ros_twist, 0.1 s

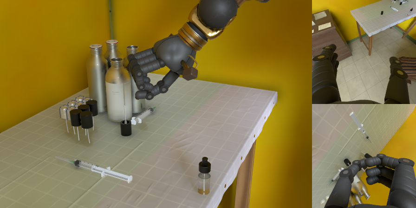R 420 -656 161, 63 -20 -75, 77 17 61, 0, tips 0 0 145, 23 11 109, 0 12 108, -23 11 109. L 663 336 293, 28 -77 -58, -96 -26 -12, 126, tips 0 76 145, 23 -74 147, 0 -74 147, -23 -74 147. Camera 605 60 455, -27 -88 -40, -96 30 -1

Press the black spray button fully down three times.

right_twist: {linear: {x: -0.007, y: 0.125, z: -0.002}, angular: {x: -0.46, y: 0.47, z: 0.27}}
right_gripper: {position: 0.000}
right_thumb: {thumb_x: 0.000, thumb_y: 0.000, thumb_z: 0.000}
right_index: {index_x: 0.000, index_y: 0.000, index_z: 0.000}
right_middle: {middle_x: 0.000, middle_y: 0.000, middle_z: 0.000}
right_ring: {ring_x: 0.000, ring_y: 0.000, ring_z: 0.000}
left_twist: {linear: {x: 0.000, y: 0.000, z: 0.000}, angular: {x: 0.00, y: 0.00, z: 0.00}}
left_gripper: {position: 0.126}
left_thumb: {thumb_x: 0.000, thumb_y: 0.000, thumb_z: 0.000}
left_index: {index_x: 0.000, index_y: 0.000, index_z: 0.000}
left_middle: {middle_x: 0.000, middle_y: 0.000, middle_z: 0.000}
left_ring: {ring_x: 0.000, ring_y: 0.000, ring_z: 0.000}
